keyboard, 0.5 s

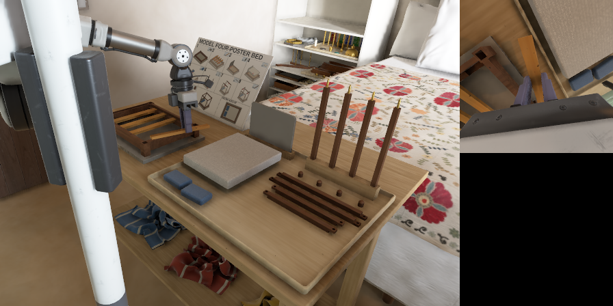R -114 473 994, 10 98 -14, 47 -17 -87, 21. Base. Camera 571, 2 49 87, 100 -5 0

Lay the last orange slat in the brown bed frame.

> a64 f9 w70 k2 q15 x10
